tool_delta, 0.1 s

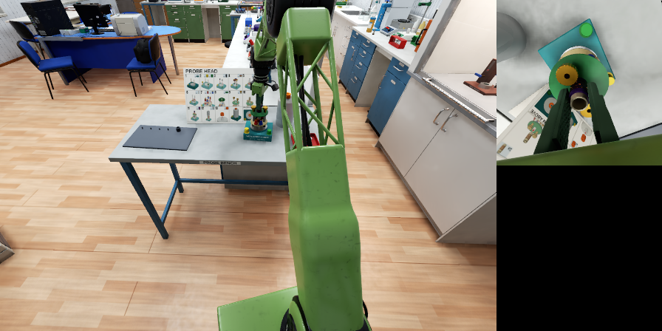R 56 521 968, 0 100 0, -36 0 -93, 24. Base. Camera 679, 0 69 73, 100 0 0

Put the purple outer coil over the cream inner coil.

R501500500500500500514 B500500500
